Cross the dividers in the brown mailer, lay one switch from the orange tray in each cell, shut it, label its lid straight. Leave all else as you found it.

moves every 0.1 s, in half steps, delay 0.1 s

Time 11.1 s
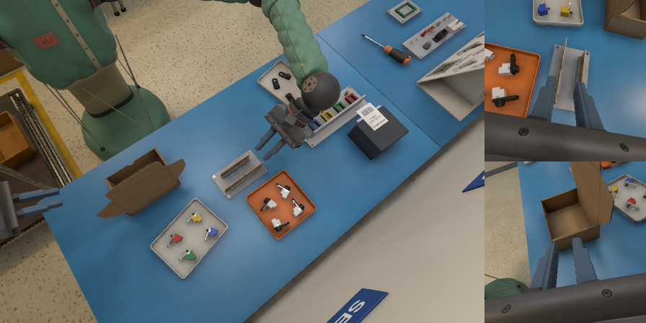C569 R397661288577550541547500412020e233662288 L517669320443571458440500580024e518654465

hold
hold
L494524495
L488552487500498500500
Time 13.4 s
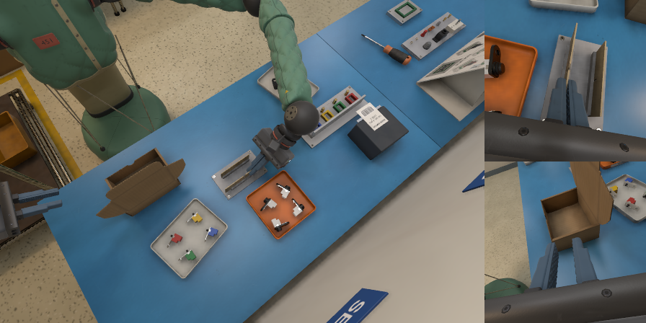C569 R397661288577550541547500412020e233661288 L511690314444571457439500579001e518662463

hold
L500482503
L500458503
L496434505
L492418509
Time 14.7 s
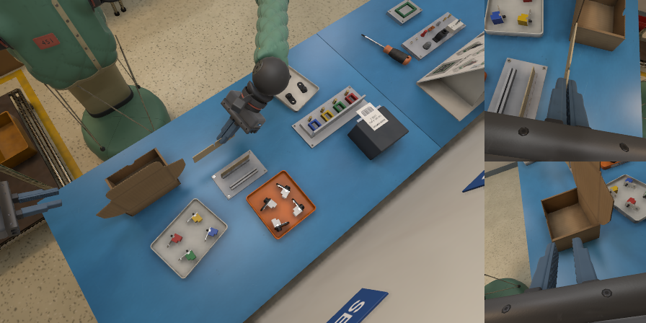C569 R397661288577550541547500412020e233662288 L487670331444571456439500579001e519655479

L401500482e497494460
L406502466e495494444
L406500456
L408502454
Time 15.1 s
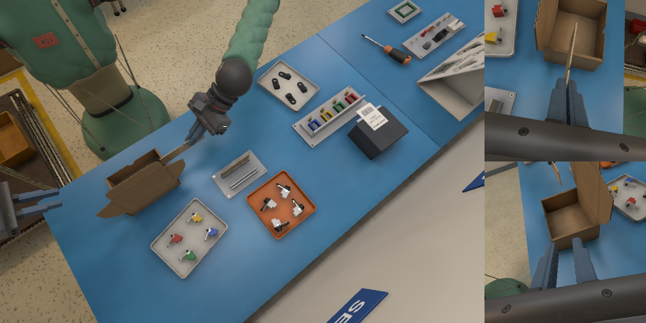C569 R397661288577550541547500412020e234661288 L466671328445571457439500579001e519652474

L406502456
L409500456e486492425
L421498462e484490429
L437498470e485492441
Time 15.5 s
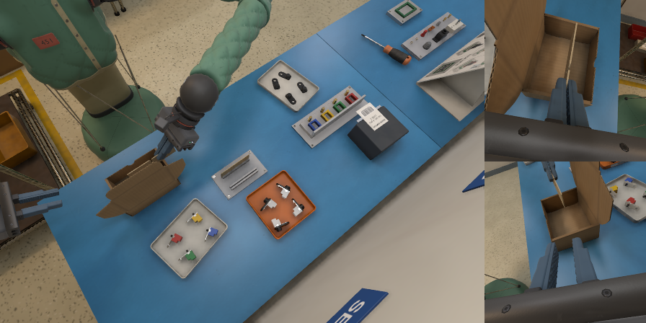C569 R397661288577550541547500412020e234661288 L444672316445571457439500579001e516649457

L460500480
L482498493
hold
hold
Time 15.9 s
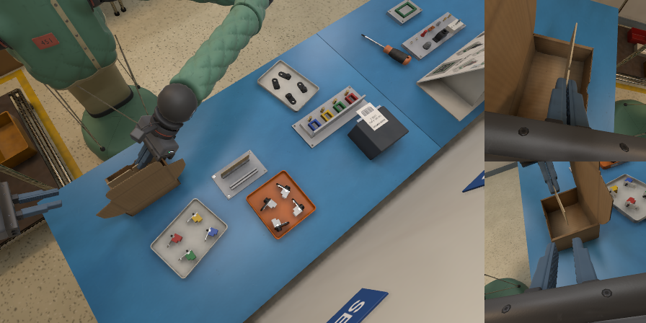C569 R397661288577550541547500412020e234661288 L436672312445571457439500579001e514647453

hold
L509522498
L516546495
L516556495
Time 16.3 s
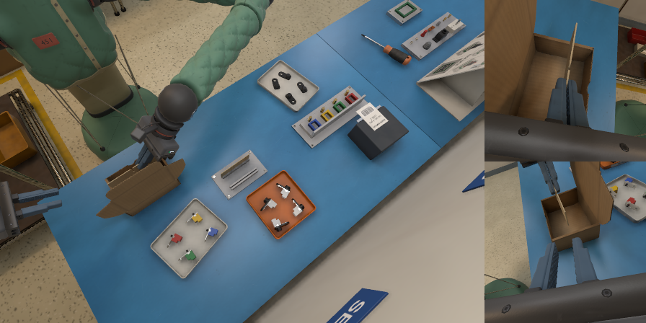C569 R397661288577550541547500412020e234661288 L438676312445571457439500579001e515651453

L512554496498502501500
L507548500
L503540500500500500500e499524488
L501528502e498510491
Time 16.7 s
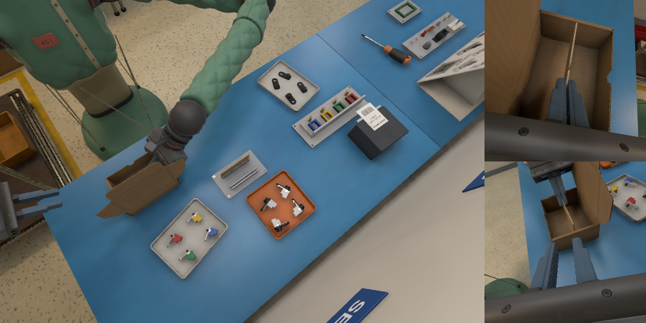C569 R397661288577550541547500412020e234661288 L440686310444570457439500579001e515656453

L500518503e498512491
L500508503
hold
hold
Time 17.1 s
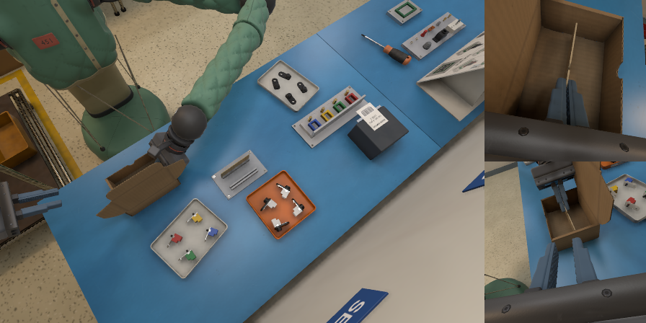C569 R397661288577550541547500412020e234661288 L440691310444571457439500579001e515657453

L500500503500500500523
hold
hold
hold
L502492503
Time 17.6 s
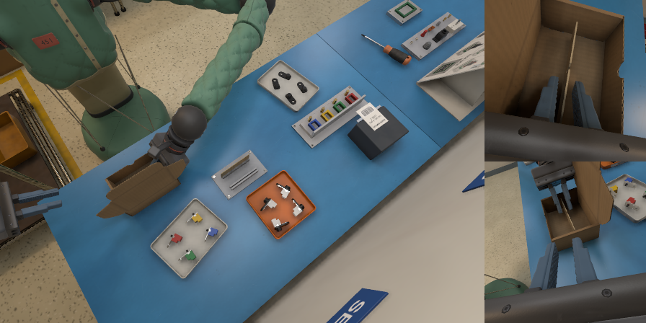C569 R397661288577550541547500412020e234661288 L440691310444571457439500579024e515657453

L509472508
L519450518
L535440536
L551442551
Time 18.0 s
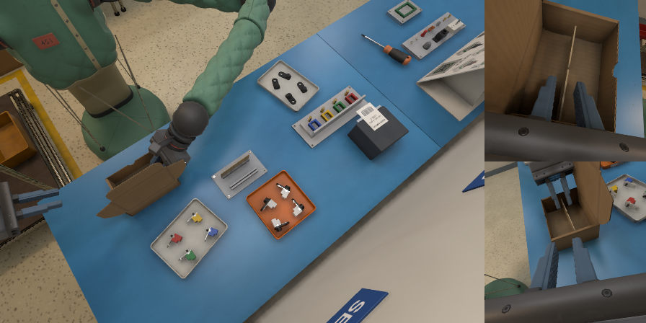C569 R397661288577550541547500412020e234661288 L442686312444571457439500579024e516655455

L564448562e511492562
L575454566
L585466553
L598476536
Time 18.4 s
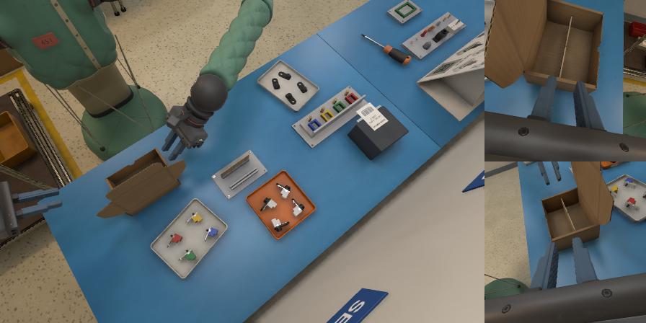C569 R397661288577550541547500412020e234661288 L455675324444571457439500579024e518653469

L609484518
L608492504e501508504
L607496499e500504493
L608494501
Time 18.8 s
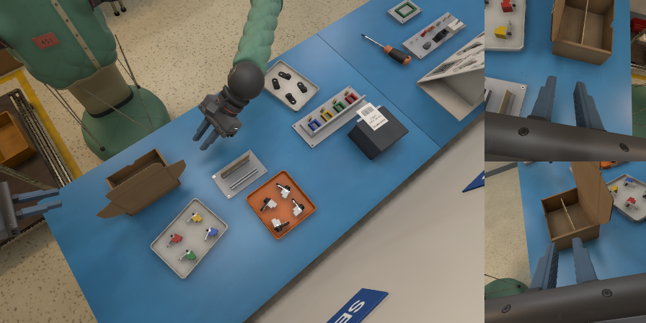C569 R397661288577550541547500412020e234661288 L481672328444571457439500579024e519655477

L608494501
L603496500
L588498501
L567496502
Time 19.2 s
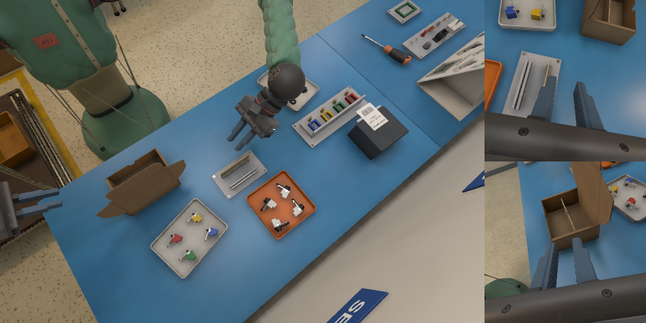C569 R397661288577550541547500412020e234661288 L501671328444570457439500579024e519656476

L533494500
L508496501
hold
hold
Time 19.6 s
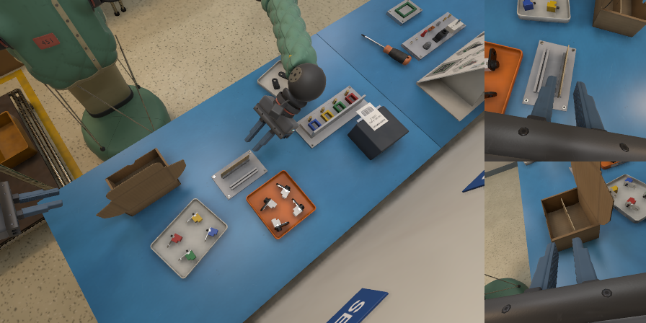C569 R397661288577550541547500412020e233661288 L511671328444571457439500579024e519656474

L498496501
hold
hold
L498496501
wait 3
L491522494e500506483
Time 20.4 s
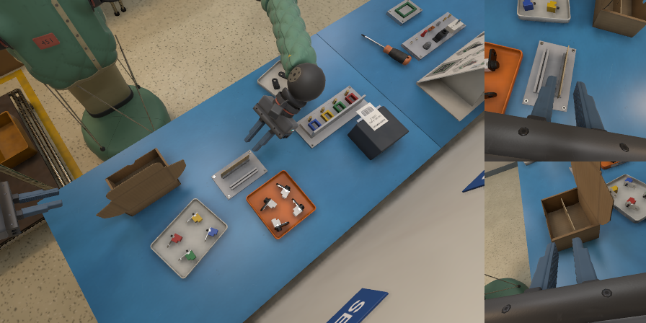C569 R397661288577550541547500412020e234661288 L510671328444571457439500579024e519656474

Re511508494 L482548489
L475564484
L477568482
L477556482
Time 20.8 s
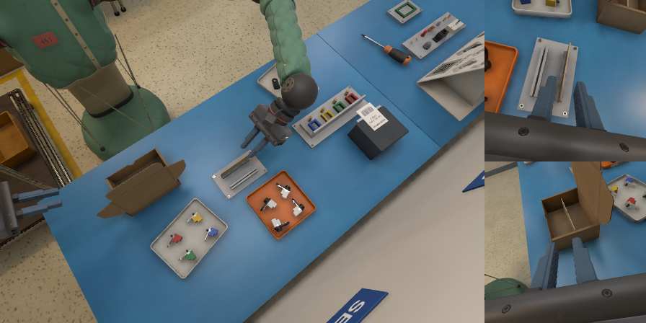C569 R397661288577550541547500412020e234662288 L507682325444571457439500579024e519661472

L479542488
L486520495
hold
hold
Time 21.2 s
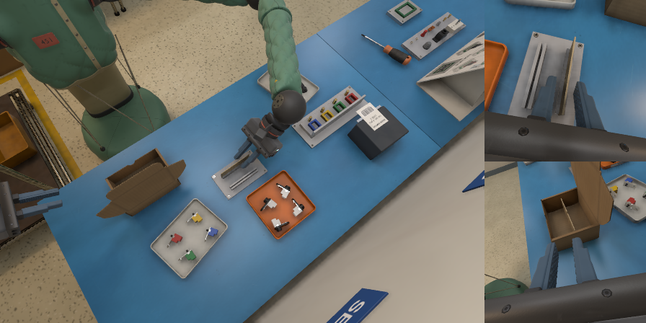C569 R397661288577550541547500412020e234662288 L503690322444571457439500579024e519663471

L500496503
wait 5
L500498503500500500476
hold
hold
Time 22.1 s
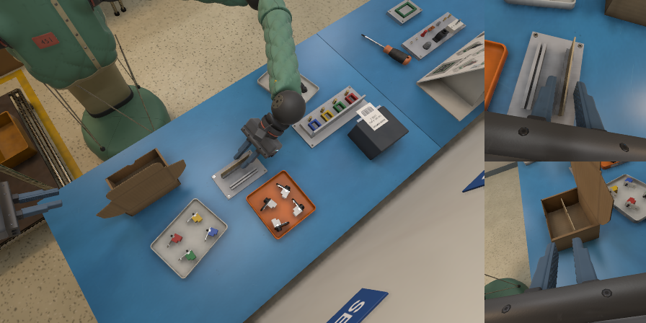C569 R397661288577550541547500412020e234662288 L503690322444571457439500579010e519663471

hold
L501484502e498492487
L501458502
L497432502498498501500
